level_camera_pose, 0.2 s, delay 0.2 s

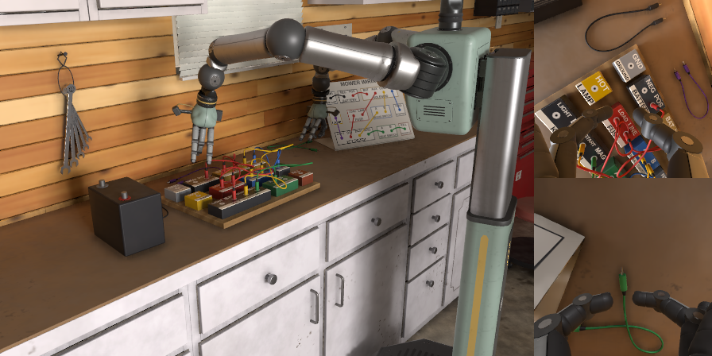R 199 599 2186, -7 99 -10, -56 -12 -82, 20, tips 0 -20 129, 23 102 129, 0 18 131, -23 96 135. L -223 457 1587, -25 95 16, -18 -21 96, 24, tips 0 21 145, 23 -103 129, 0 -20 147, -23 -103 129. Base. Camera 658, -1 33 94, 100 2 0
R550650797493599490444488418020t500500500i500500500m500500500r500500500 L444614647475595516482479596024t500500500i500500500m500500500r500500500 B500500500

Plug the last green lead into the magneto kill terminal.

R549654796493599490444488418020r500504496
